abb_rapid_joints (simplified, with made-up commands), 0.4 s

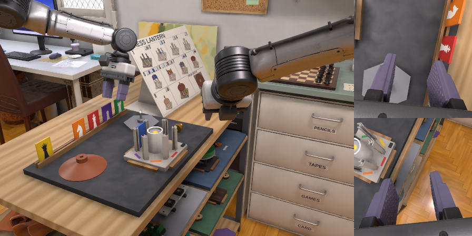R joints 55 36 -124 122 -15 -57 88, 302 -69 208, 50 46 -74, 68 -73 0, 44. L joints 18 48 -50 92 64 -89 42, 330 328 146, -42 -8 -91, -18 98 0, 44. Torso joints 672. Base. Camera -287 -407 513, 71 56 -43, 61 -79 -2
T_ROB_R: MoveAbsJ [54.9,35.5,-123.9,122.0,-14.8,-57.5,88.0], v10, fine, tool0;
T_ROB_R: g_MoveTo 43.7;
T_ROB_L: MoveAbsJ [17.9,47.6,-50.1,91.7,64.0,-89.5,41.9], v10, fine, tool0;
T_ROB_L: g_MoveTo 43.6;
Set_torso [671.9];
Set_base [0.0,0.0,0.0];

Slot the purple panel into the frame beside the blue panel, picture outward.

T_ROB_L: MoveAbsJ [19.3,49.6,-48.7,83.1,65.8,-87.6,32.0], v200, fine, tool0;
Set_base [0.0,0.1,0.0];
